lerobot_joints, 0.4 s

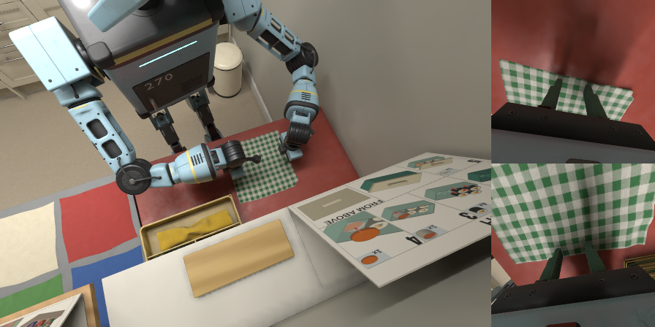R joints 71 6 -82 86 -123 90 1, 399 40 20, -1 1 -100, 97 -23 -1, 42. L joints 56 43 -55 98 56 -91 -60, 454 263 19, 0 -1 -100, 97 -24 0, 42. Torso joints 484. Base. Camera 650 -111 964, -26 21 -94, 54 84 4
{"right_j1.pos": 71.4, "right_j2.pos": 6.0, "right_j3.pos": -82.4, "right_j4.pos": 86.0, "right_j5.pos": -123.3, "right_j6.pos": 90.3, "right_j7.pos": 0.6, "right_grip.pos": 38, "left_j1.pos": 55.9, "left_j2.pos": 42.8, "left_j3.pos": -55.2, "left_j4.pos": 97.8, "left_j5.pos": 56.4, "left_j6.pos": -90.7, "left_j7.pos": -60.4, "left_grip.pos": 38, "t1.pos": 483.6, "forward.pos": 0.0, "left.pos": 0.0, "turn_left.pos": 0.0}

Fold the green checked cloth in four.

{"right_j1.pos": 70.9, "right_j2.pos": 5.8, "right_j3.pos": -82.9, "right_j4.pos": 85.0, "right_j5.pos": -123.9, "right_j6.pos": 89.2, "right_j7.pos": 0.1, "right_grip.pos": 38, "left_j1.pos": 55.4, "left_j2.pos": 42.5, "left_j3.pos": -55.5, "left_j4.pos": 96.8, "left_j5.pos": 55.8, "left_j6.pos": -89.6, "left_j7.pos": -60.9, "left_grip.pos": 38, "t1.pos": 483.7, "forward.pos": 0.0, "left.pos": -0.1, "turn_left.pos": 0.0}
